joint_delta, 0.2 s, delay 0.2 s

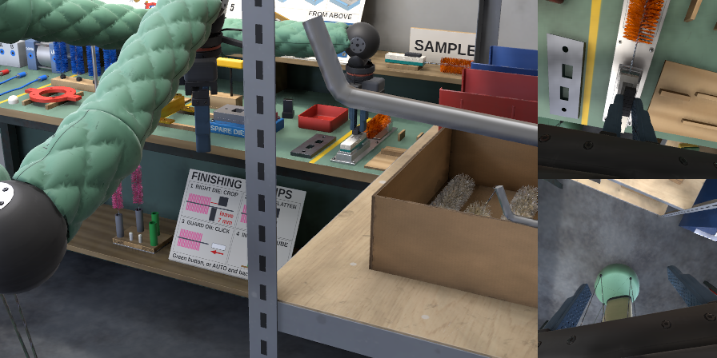R joints 72 58 -57 129 -86 110 -111, 586 -260 304, 0 0 -100, 0 -100 0, 110. L joints 68 42 -66 68 72 -91 79, 956 429 66, 0 0 -100, 84 -54 0, 14. Torso joints 679. Base. Camera 598 -1482 726, 7 92 -38, 100 -8 -1

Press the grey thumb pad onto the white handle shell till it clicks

R500500500500500500500500 L499500500499499502499486 B500500500
